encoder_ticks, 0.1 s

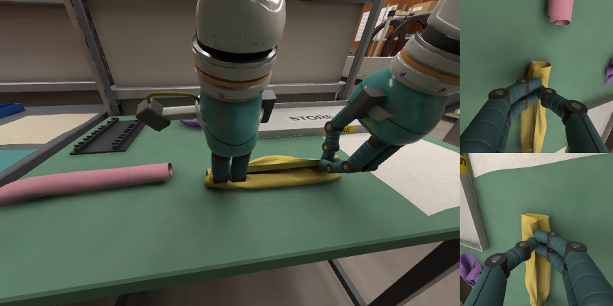R joints 86 75 -92 137 53 -68 -89, 401 -218 49, 43 0 -90, -90 0 -43, 0, tips 0 -6 147, 12 5 147, -12 5 148. L joints 115 25 -105 111 -109 65 118, 404 -36 49, 42 1 -91, 91 0 42, 0, tips 0 4 146, 12 -1 146, -12 -2 146. Torso joints 483. Base. Head -9 31. Camera 197 -13 202, 84 -13 -52, -15 -99 0
3030,2904,1000,3604,2652,1278,1033,0,0,-6,147,12,5,147,-12,5,148,3354,2327,848,3316,806,2784,3387,0,0,4,146,12,-1,146,-12,-2,146,483,0,0,2048,1951,2406

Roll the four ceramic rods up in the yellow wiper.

2999,2905,990,3644,2570,1257,1083,0,0,8,140,12,-5,143,-12,-6,143,3351,2306,837,3351,752,2809,3460,0,0,-7,140,12,6,142,-12,6,143,483,0,0,2048,1951,2405
